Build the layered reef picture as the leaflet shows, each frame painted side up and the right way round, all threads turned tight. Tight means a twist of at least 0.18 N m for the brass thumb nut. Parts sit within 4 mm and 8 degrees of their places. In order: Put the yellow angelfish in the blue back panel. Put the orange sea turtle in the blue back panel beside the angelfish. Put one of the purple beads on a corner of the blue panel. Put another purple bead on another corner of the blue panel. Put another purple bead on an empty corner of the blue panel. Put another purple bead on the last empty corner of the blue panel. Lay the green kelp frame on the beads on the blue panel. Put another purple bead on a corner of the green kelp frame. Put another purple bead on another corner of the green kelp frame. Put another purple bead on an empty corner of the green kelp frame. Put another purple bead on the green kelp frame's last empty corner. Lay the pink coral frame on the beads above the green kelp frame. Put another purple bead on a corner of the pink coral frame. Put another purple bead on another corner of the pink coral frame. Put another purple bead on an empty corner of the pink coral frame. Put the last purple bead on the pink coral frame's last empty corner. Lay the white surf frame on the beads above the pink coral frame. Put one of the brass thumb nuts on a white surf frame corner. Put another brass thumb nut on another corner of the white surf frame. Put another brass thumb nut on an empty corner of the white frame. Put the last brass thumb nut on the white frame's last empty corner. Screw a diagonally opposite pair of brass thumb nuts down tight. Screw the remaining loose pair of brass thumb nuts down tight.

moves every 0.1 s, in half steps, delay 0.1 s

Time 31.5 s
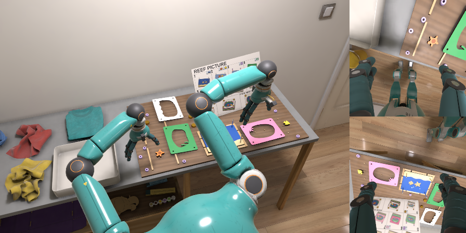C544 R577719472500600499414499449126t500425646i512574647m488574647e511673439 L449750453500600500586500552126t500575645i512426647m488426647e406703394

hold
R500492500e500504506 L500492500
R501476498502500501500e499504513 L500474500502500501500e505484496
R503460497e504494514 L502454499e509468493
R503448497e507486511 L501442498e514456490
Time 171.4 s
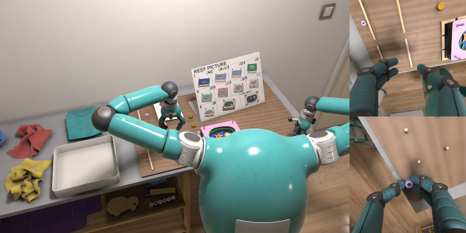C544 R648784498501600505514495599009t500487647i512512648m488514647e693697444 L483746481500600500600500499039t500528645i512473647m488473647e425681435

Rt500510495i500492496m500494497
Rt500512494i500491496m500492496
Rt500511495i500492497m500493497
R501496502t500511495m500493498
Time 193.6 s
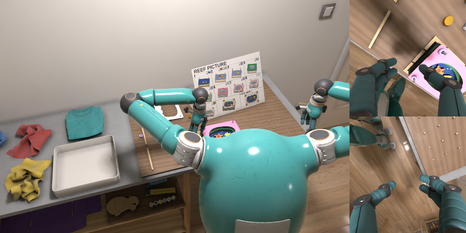C544 R640745476500600500515500599049t500466645i512532646m488532646e695680427 L508763487498600495560505580044t500531645i512470647m488470646e439697467

L396512535501472502500e446482426
L394514535501472502500e456484431
L396516535501472502500e467488441
L398512536501472502500e476482449
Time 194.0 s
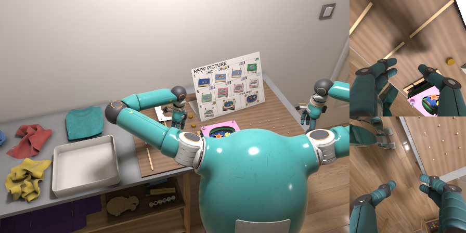C544 R640745476500600500515500599049t500466645i512532646m488532646e695680427 L485765495499600495541505591043t500531645i512470647m488470646e429693452

L396514535500470500500e482486455
L394514535500470500500
L397514534501474502500
L398514536502474501500
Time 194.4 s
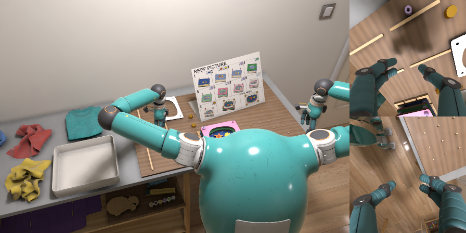C544 R640745476500600500515500599049t500466645i512532646m488532646e695680427 L462768502500600494521506598043t500531645i512470647m488470646e426691444

L397516534502476501500
L399522534501478502500
L418532527501484502500
L443538520501488502500
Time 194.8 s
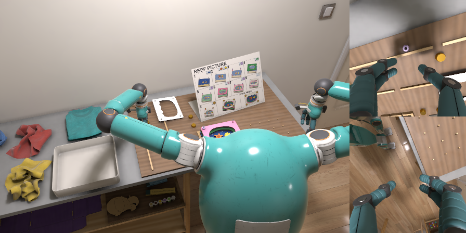C544 R640745476500600500515500599049t500466645i512532646m488532646e695680427 L441773509500600495505505600043t500531645i512470647m488470646e425693443

L470526510
hold
hold
L502500499
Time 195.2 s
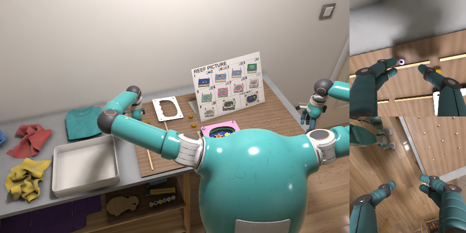C544 R640745476500600500515500599049t500466645i512532646m488532646e695680427 L438777510500600495502505600043t500531645i512470647m488470646e425695444

hold
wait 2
L502500501
hold
hold
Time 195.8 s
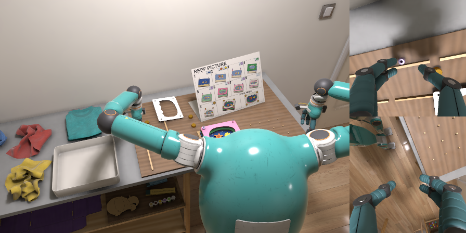C544 R640745476500600500515500599049t500466645i512532646m488532646e695680427 L438777510500600495503505600043t500531645i512470647m488470646e425695444

hold
L497490490
L495484483
L495496481
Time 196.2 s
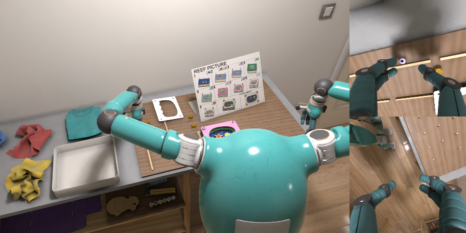C544 R640745476500600500515500599049t500466645i512532646m488532646e695680427 L437775509499600495503505600043t500531645i512470647m488470646e424693442

L497512482499498498500
L497512490
L499504496500500500500
hold
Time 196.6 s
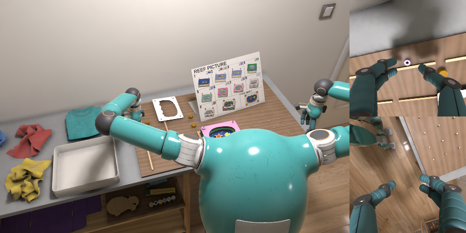C544 R640745476500600500515500599049t500466645i512532646m488532646e695680427 L437777506500600495502505600043t500531645i512470647m488470646e424693440

hold
hold
hold
L500518500t500496500i500506499m500505500
L500534500
